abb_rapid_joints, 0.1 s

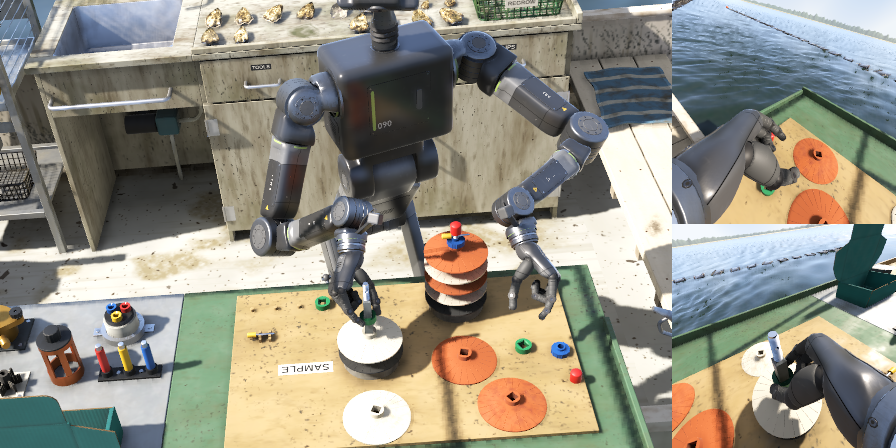R joints 16 24 -17 125 -9 -93 99, 492 -260 143, 61 27 -74, 40 -92 0, 15, tips 17 26 124, 15 69 125, 6 44 67, -10 41 59, -21 41 54. L joints 67 29 -79 94 17 -64 132, 618 47 150, 47 -58 -67, -77 -63 1, 30, tips 15 -16 125, 15 -78 126, 7 -44 74, -10 -40 66, -21 -39 60. Torso joints 364. Base. Camera 1807 -693 1538, -74 22 -64, 34 94 -8
T_ROB_R: MoveAbsJ [16.0,24.3,-16.8,125.4,-8.7,-93.4,98.8], vmax, fine, tool0;
T_ROB_R: g_MoveTo 15.4;
T_ROB_R: Set_thumb [17.3,25.8,124.2];
T_ROB_R: Set_index [14.8,68.6,125.1];
T_ROB_R: Set_middle [6.5,43.8,66.9];
T_ROB_R: Set_ring [-9.8,41.1,59.4];
T_ROB_R: Set_little [-21.1,40.8,53.7];
T_ROB_L: MoveAbsJ [67.2,28.7,-78.9,94.2,17.2,-63.9,132.2], vmax, fine, tool0;
T_ROB_L: g_MoveTo 30.5;
T_ROB_L: Set_thumb [15.1,-15.6,124.6];
T_ROB_L: Set_index [15.1,-78.2,125.7];
T_ROB_L: Set_middle [6.5,-43.8,73.7];
T_ROB_L: Set_ring [-9.8,-39.9,66.2];
T_ROB_L: Set_little [-21.1,-38.9,59.6];
Set_torso [364.0];
Set_base [0.0,0.0,0.0];

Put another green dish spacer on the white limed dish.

T_ROB_R: MoveAbsJ [12.3,24.1,-17.1,123.4,-10.7,-88.4,100.7], vmax, fine, tool0;
T_ROB_R: g_MoveTo 0.1;
T_ROB_R: Set_thumb [16.3,32.8,123.2];
T_ROB_R: Set_index [15.8,59.6,124.0];
T_ROB_R: Set_middle [6.4,43.7,66.3];
T_ROB_R: Set_ring [-9.9,41.2,59.3];
T_ROB_R: Set_little [-20.6,40.3,53.5];
T_ROB_L: Set_thumb [15.0,-14.9,124.6];
T_ROB_L: Set_middle [6.5,-43.5,73.0];
T_ROB_L: Set_ring [-9.8,-39.9,66.1];
T_ROB_L: Set_little [-20.9,-38.8,59.7];
Set_base [0.1,0.2,0.0];
